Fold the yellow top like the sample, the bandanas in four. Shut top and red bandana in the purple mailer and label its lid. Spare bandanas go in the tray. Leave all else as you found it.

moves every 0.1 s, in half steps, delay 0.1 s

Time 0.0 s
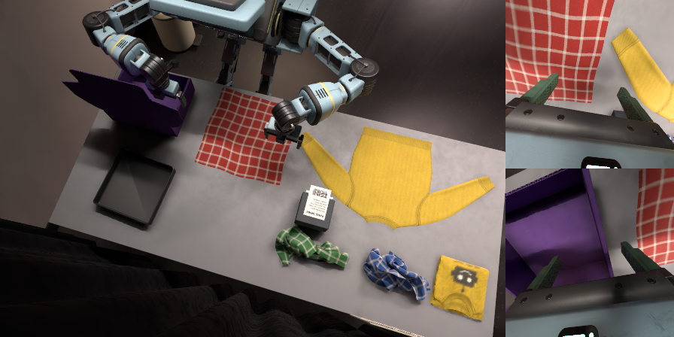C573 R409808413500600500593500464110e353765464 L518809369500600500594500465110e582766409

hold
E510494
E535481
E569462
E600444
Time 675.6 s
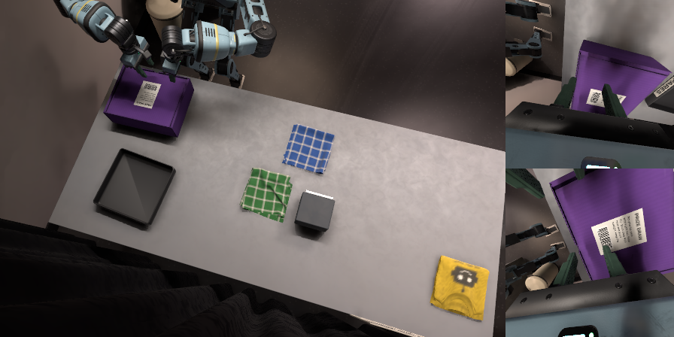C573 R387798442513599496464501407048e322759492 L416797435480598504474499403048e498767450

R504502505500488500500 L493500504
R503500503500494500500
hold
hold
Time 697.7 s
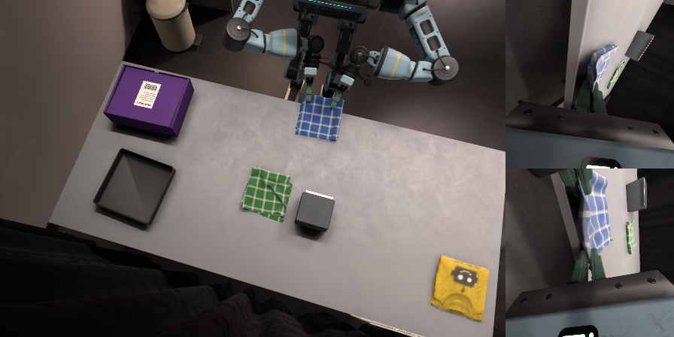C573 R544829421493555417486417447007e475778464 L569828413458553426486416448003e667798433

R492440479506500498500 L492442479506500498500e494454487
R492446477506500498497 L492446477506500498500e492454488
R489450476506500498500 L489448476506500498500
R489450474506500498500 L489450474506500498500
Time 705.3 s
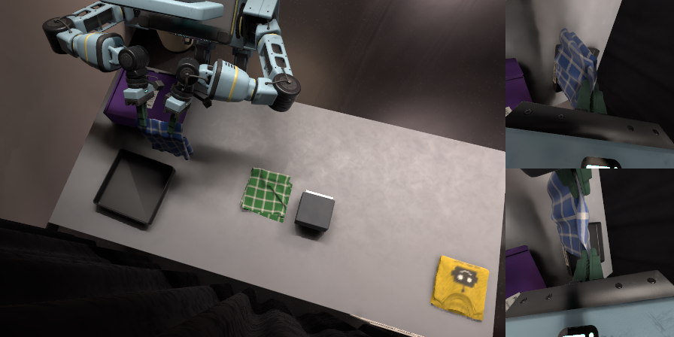C573 R399772371497571429482430431003e332746443 L424771363462569439482429432003e516760393

B502498500
B502497500
B502496500
B503495500
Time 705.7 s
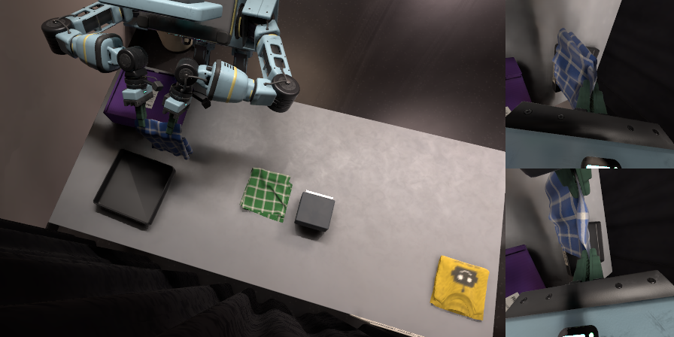C573 R397772370497571429482430431003e331746443 L422771363462569439482429432003e515760392

B503495500
B503494500
B504493500
B504493500
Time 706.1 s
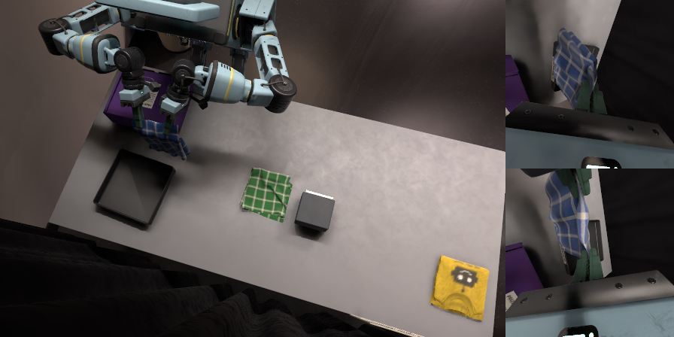C573 R395772370497571429482430431003e328746442 L420771362462569439482429432003e512760392

B504492500
B505492500
B505492501
B505491500
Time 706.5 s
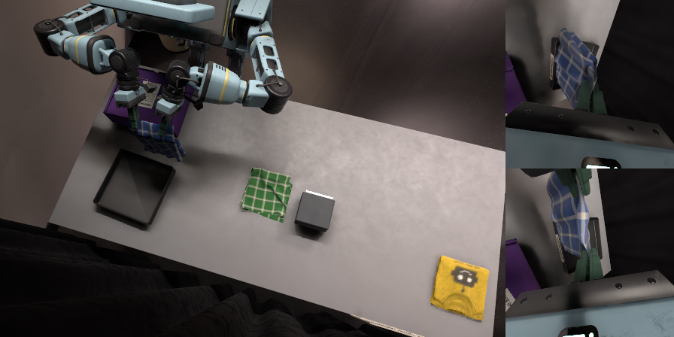C573 R391772369497571429482430431003e325746441 L416771361462569439482429432003e509760391

B505491500
B505491500
B505491500
B505490500
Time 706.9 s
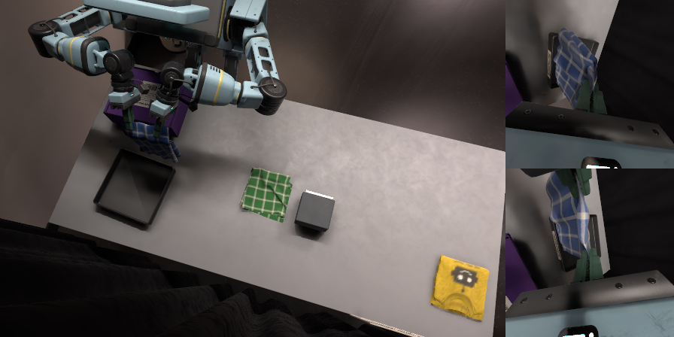C573 R387772368497571429482430431003e320746440 L412771360462569439482429432003e504760390

B505490500
B506491500
B506491500
B505491500
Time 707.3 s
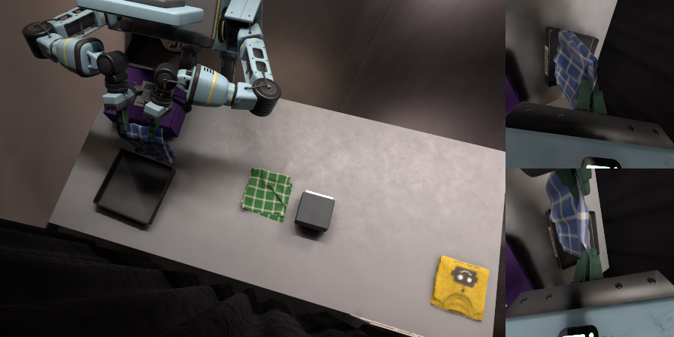C573 R382772367497571429482430431003e316746439 L407771359462569439482429432003e500760389

B504491500
B504492500
B504492500
B504493500
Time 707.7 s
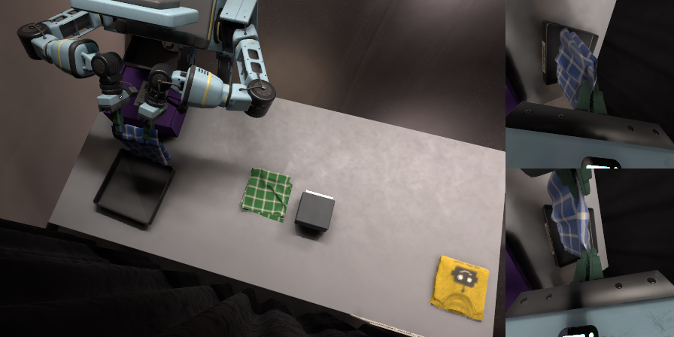C573 R378772366497571429482430431003e312746438 L403771358462569439482429432003e496760388

B504494500
B504494500
B503494500
B503495501
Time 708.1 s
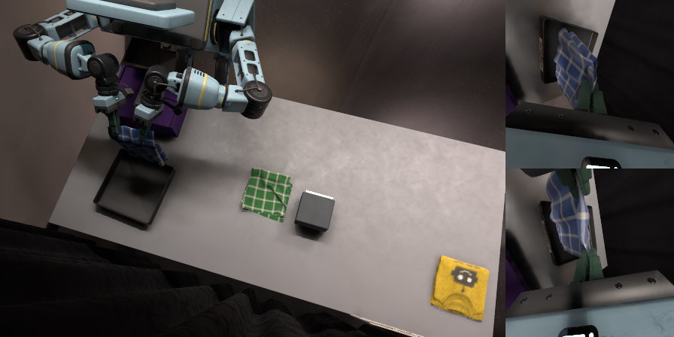C573 R375772365497571429482430431003e308746437 L400771357462569439482429432003e492760387

B502496500
B502497500
B501498500
hold
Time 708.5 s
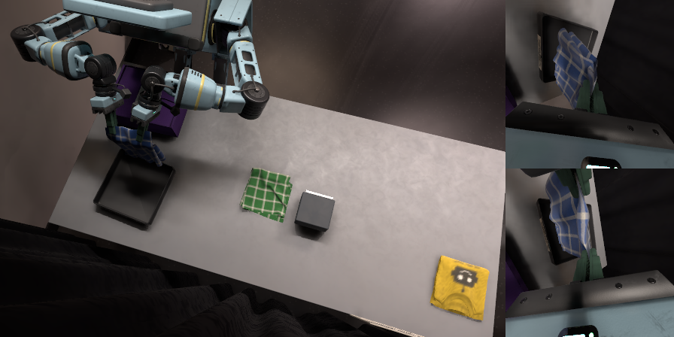C573 R373772364497571429482430431003e306746436 L398771356462569439482429432003e490760386

B501499500
hold
hold
hold
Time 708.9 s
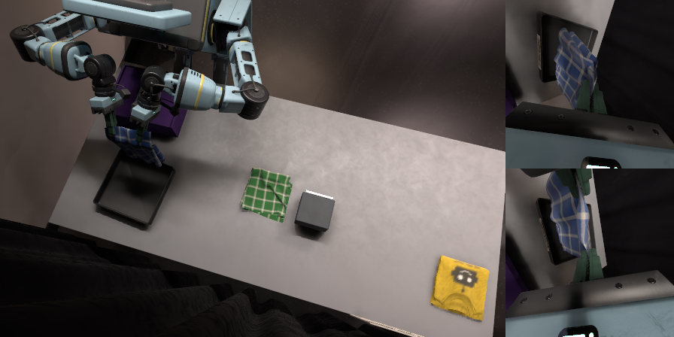C573 R373772364497571429482430431003e306746436 L398771356462569439482429432003e490760386

hold
hold
hold
hold
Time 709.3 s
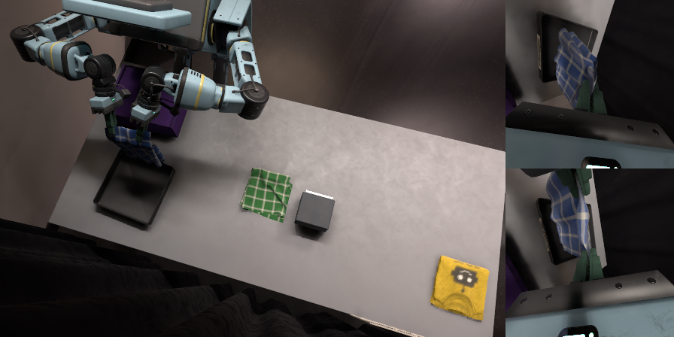C573 R373772364497571429482430431003e306746436 L398771356462569439482429432003e490760386

hold
hold
hold
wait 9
R495500491 L495500491
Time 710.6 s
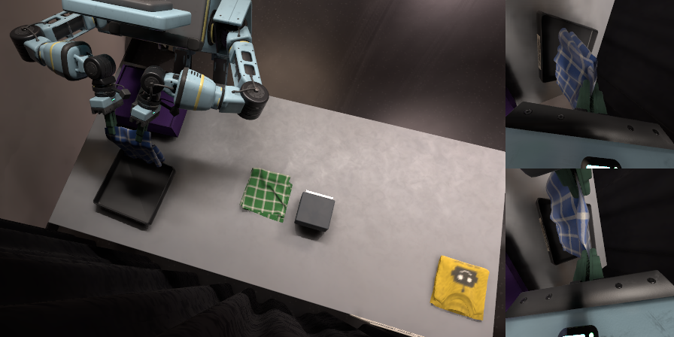C573 R373772364497571429482430431003e306746436 L398771356462569439482429432003e490760386

R490500480500502500500 L490500480500502500500
R485502467 L483502467
R482502457500504500500 L478504456500504500500
R476504450500506500500 L473506447500506500500
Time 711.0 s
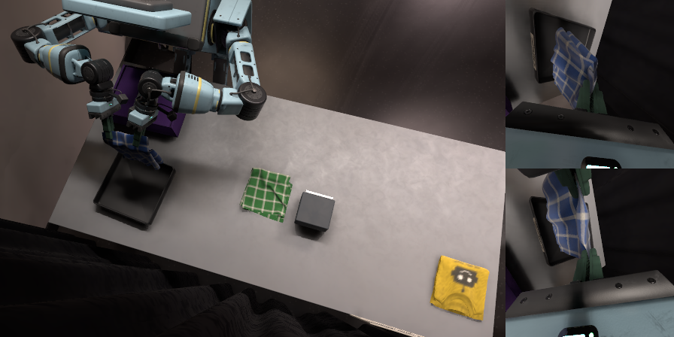C573 R370772359496571429481430431003e306747435 L395771351461569439481429432003e488761386

R475504445498506501500 L472510441
R474506443498504501500 L472512441501504502500
R473508445498504501500 L470512444501506502500
R473508447499506498500 L473514445498506501500
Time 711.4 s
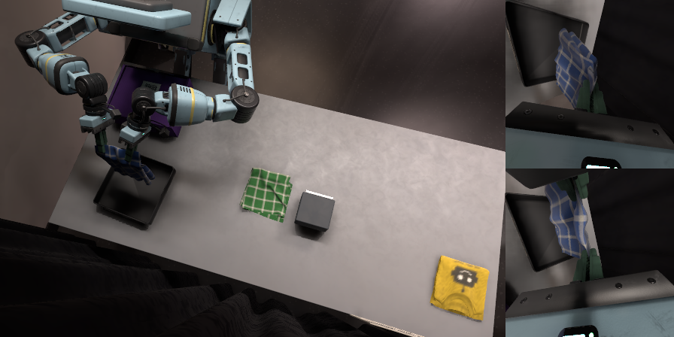C573 R365773347493570429478430432003e309749433 L389773338459570441478430432003e482763384

R476510449499506498500 L472516450498506501500e472504497
R476514450498504501500 L474522451
R477520454498502501500 L475526453500502500500
R478528456500502500500 L475534455500502500500
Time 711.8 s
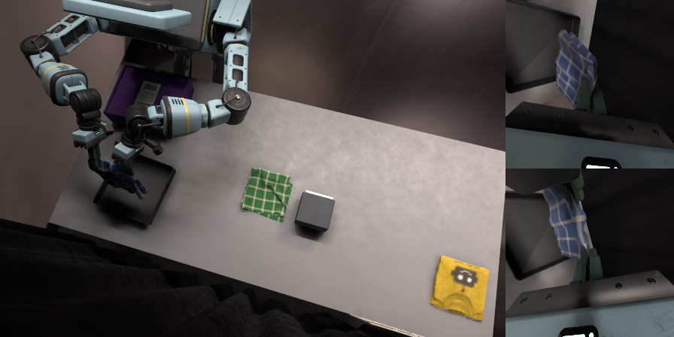C573 R359776336491570429476429433003e312752430 L383777327457569442476429433003e476765384

R478536458500502500500 L478542458
R482540465 L482544463
R484538473500502500500 L484540471500502500500
R488528480 L488530478
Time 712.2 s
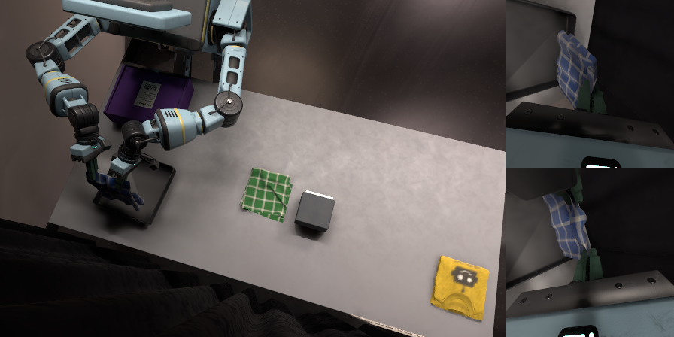C573 R355784328490570429475429434003e314757427 L379786319457570443475430434003e469769383

R492520486 L492522486
R496510493 L496512493
hold
hold
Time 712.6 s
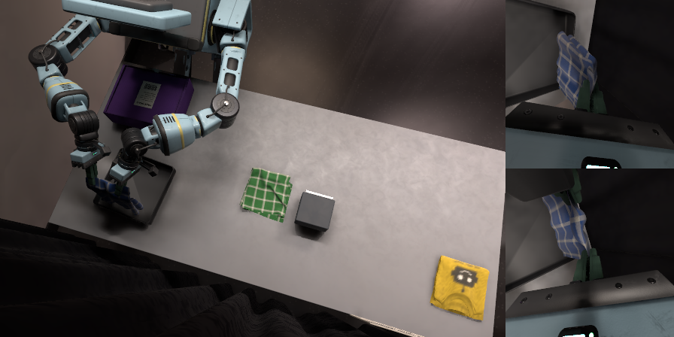C573 R353788325490570429475430434003e315760426 L377790316456569443474430434003e466772383

hold
hold
hold
hold
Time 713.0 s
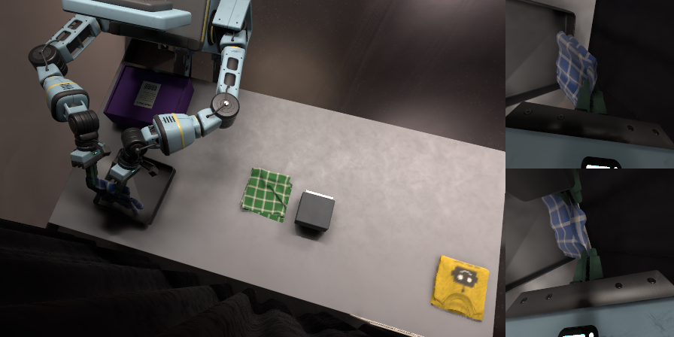C573 R353788325490570429475430434003e315760426 L377790316456569443474430434003e466772383

hold
hold
hold
hold
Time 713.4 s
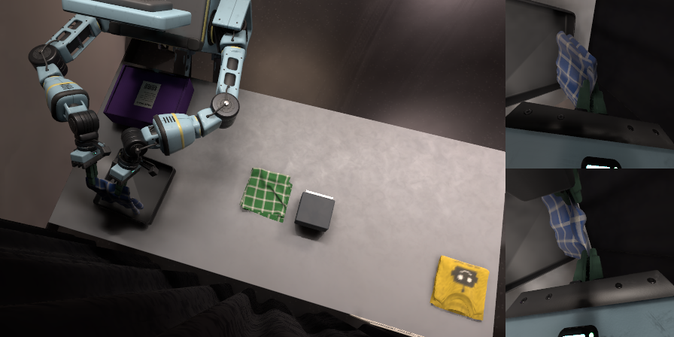C573 R353788325490570429475430434003e315760426 L377790316456569443474430434003e466772383

hold
hold
L500502500
R499504496 L499504496
R498506492498500501500 L498508492499500502500
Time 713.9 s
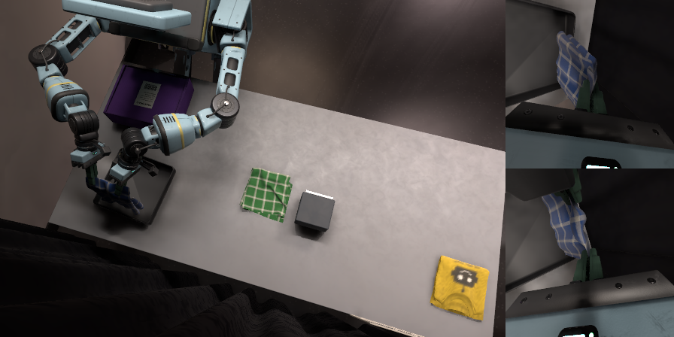C573 R353788325490570429475430434003e315760426 L377790316456569443475430434003e466772383

R497512488 L495512489
R497516488498500501500 L495516489498500501500
R498522492498500501500 L496522493498500501500
R498526499 L499528498
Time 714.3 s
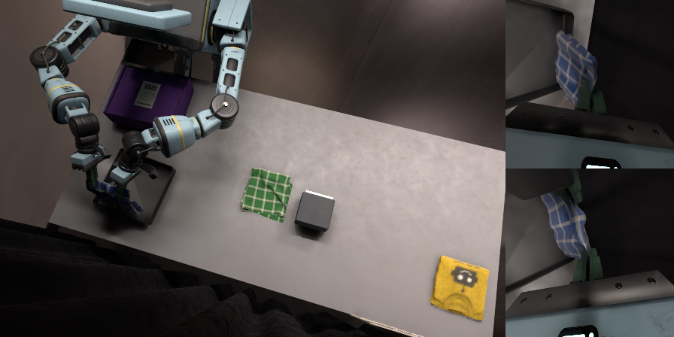C573 R353790323489569429475429435003e315761425 L377792314455568442475429435003e465773383

R501530504e494508502 L503530503
R505532509e490504503 L505530509
R506528515e488508508 L506528515
R505524519501502498500 L507524517502502499500
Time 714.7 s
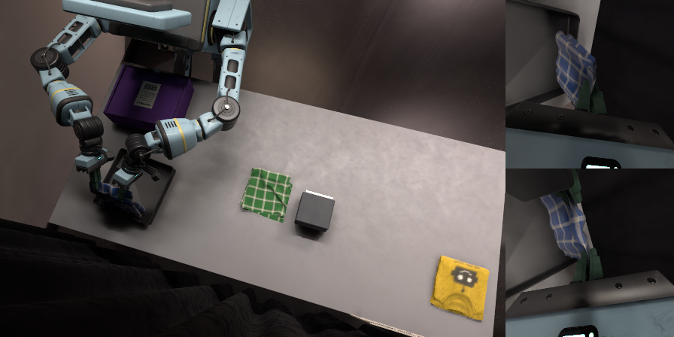C573 R353796324489569428475428435003e314763426 L377799314455568442475428435003e467777383

R506522521503502497500 L506522521
R509520525504502499500 L508520523504502499500
R511520526504502499500 L511518524504502499500
R511520526504502499500 L511518524504502499500e518502499
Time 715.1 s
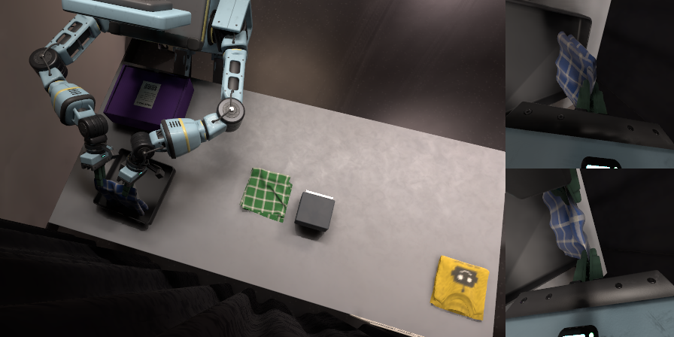C573 R354801328489570429474429434003e312765427 L378803319455569443474429434003e471780383

R509520525506502498500 L510520522505502497500
R509522525506502498500 L508518523505502497500
R509522525506502498500 L508520523505502497500
R509520525506502498500 L508520523506502498500
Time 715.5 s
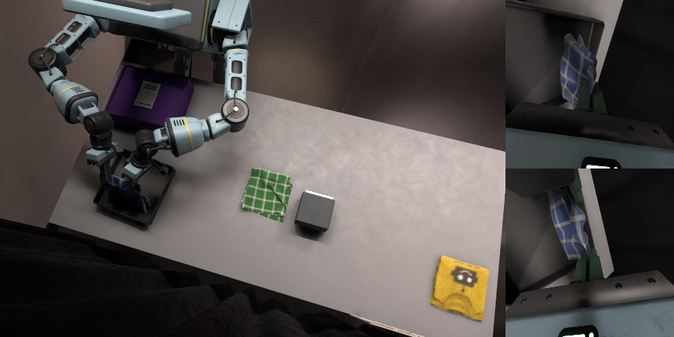C573 R357805334489572432472432433003e310766427 L381807324455571446472432432003e475781383

R509520525505502497500 L508520523506502498500
R509520525505502497500 L508518521506502498500
R508522523508502498500 L508520521505502497500
R510522522508502498500 L510520520507502496500
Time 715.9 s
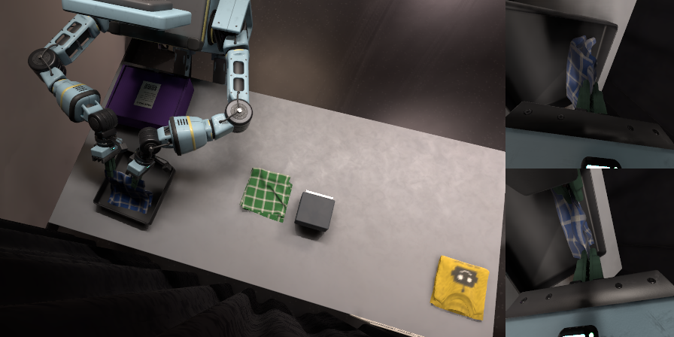C573 R359810339489575434470435431003e309768428 L382812329455574450471435430003e478783383

R510524520505502497500 L508522521508504498500
R508524521505502497500 L508522521506502498500
R508524521508502498500 L508522521505502497500
R508522523508502498500 L507520519505502497500
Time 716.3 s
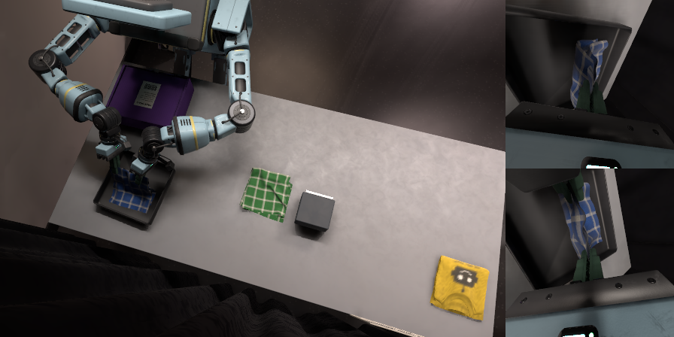C573 R360815343490578438468438428003e308770428 L384816333456577454468438428003e480785384

R508524521505502497500 L507522517507502496500
R507526519505502497500 L507524519508502498500
R507526519507502496500 L507524519508502498500
R507526519508502498500 L507524517507502496500
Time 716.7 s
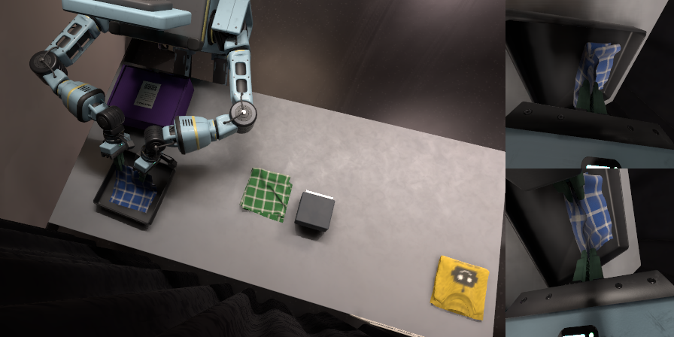C573 R362820348490581442465442426003e307772428 L386821337457580458466443426003e481787384

R507526519508502498500 L507524517507502496500
R507528519509502495500 L505524517507502496500e504502501
R507526517509500495500 L506526515507502496500
R506526513507500496500 L505524511507502496500
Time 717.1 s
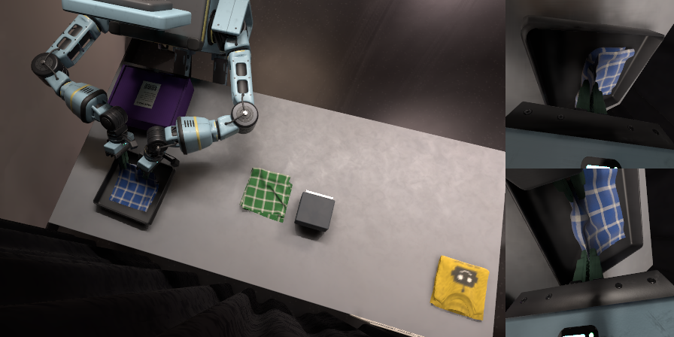C573 R364826352491584447463448423003e307775428 L387827341459583463463448423003e482788384

R505524511505502497500e500504500 L505524509507502496500
R503522510 L502518506
R502516506504500499500 L501514504504500499500
R501514504504500499500 L501510504
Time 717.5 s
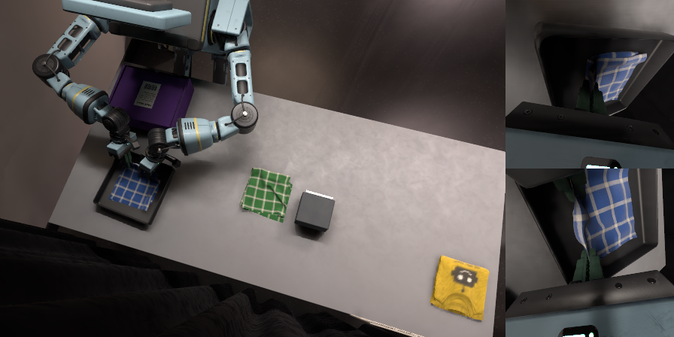C573 R365831354493586450461451422003e307776428 L388831343460586467461452422003e482790384

L501506502
hold
hold
R502500499502500499512 L502504499501500498512
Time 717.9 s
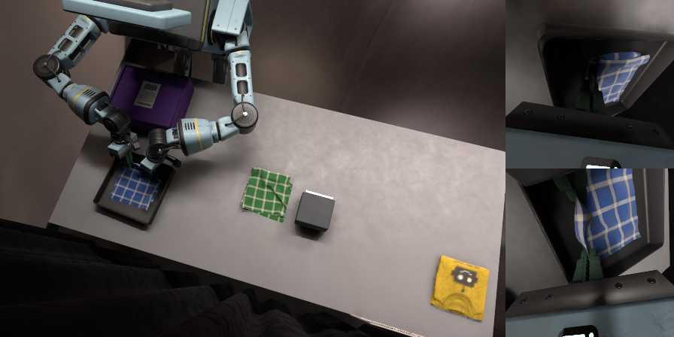C573 R365832355493587451461452421003e307777428 L388832343460586468461452421003e482790385

hold
L502498499499502498500
R500496500
R501494502 L501494502500500500500
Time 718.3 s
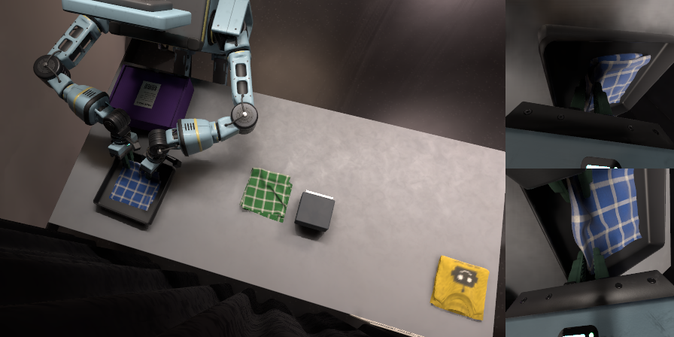C573 R365833355493587452461453421015e308777428 L388833343461587468460453421015e482790384

R501492504 L501492504500498500500
R502488506500498500500 L502486508500496500500
R502482508 L503482512
R503480512502498499500 L506478513502498499500
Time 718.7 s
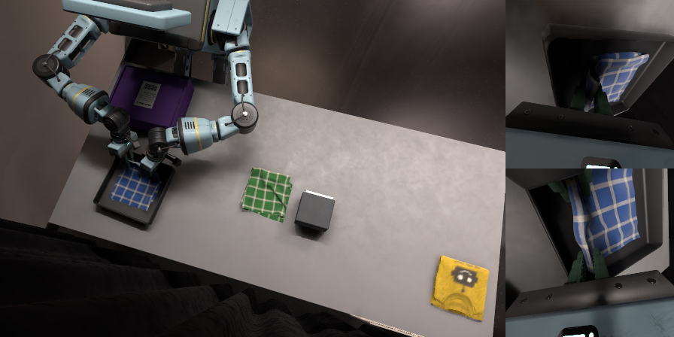C573 R365831356494587452461453421015e307776428 L388831344462587468461453421015e483790384

R504478514501498498500 L506478515
R506476515501496498500 L507476517502498499500
R507474517504498499503 L508476521503498497503
R510470520506498498500 L510470520505498497500
